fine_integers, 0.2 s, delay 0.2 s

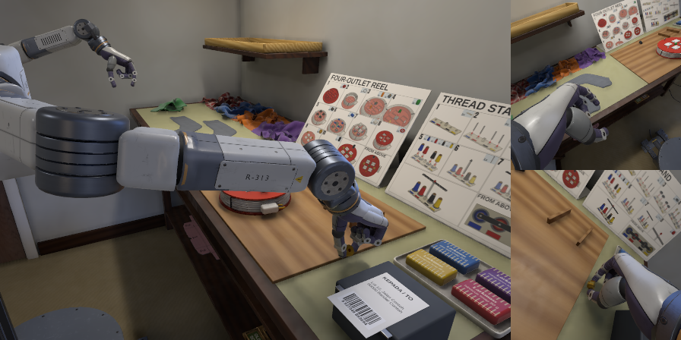R 598 -607 835, 0 4 -100, 100 -2 0, 7, tips 15 31 124, 16 62 125, 6 44 70, -10 40 61, -21 39 55. L 422 359 1030, -10 -36 -93, -97 23 2, 27, tips 15 -14 124, 21 -77 125, 6 -34 76, -9 -32 67, -20 -34 61. Base. Camera 162 -966 1225, 49 78 -39, 85 -53 0
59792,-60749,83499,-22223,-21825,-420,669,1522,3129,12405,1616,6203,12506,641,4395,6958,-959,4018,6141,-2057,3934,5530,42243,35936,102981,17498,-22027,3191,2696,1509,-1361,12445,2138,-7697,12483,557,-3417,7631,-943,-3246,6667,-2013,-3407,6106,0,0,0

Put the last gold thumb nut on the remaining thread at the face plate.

59718,-59577,86619,-22852,-23309,1700,0,1615,4054,12159,1726,5314,12252,645,4401,6486,-950,4106,5695,-2058,3936,5234,42215,35959,102981,17497,-22027,3196,2689,1525,-1358,12442,2141,-7683,12482,556,-3389,7654,-895,-3226,6717,-1879,-3384,6171,-3,-1,0
